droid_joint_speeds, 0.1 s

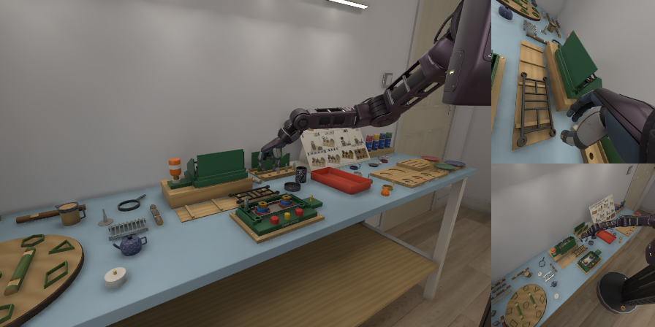R joints 38 39 -51 87 38 -52 22, 558 -165 89, 1 1 -100, 95 30 2, 22, tips 12 22 104, 20 57 105, 5 57 106, -9 34 55, -18 33 50. Torso joints 753. Base. Camera 182 565 355, 52 -80 -29, -84 -55 -1

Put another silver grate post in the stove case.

[0.11, 0.27, 0.05, -0.52, 0.76, 0.35, -0.80, 0.72, 0.000, 0.000, 0.000, 0.000, 0.000, 0.000, 0.000, 0.000, 0.000, 0.000, 0.000, 0.000, 0.000, 0.000, 0.000, 0.000, 0.000, 0.000, 0.00]
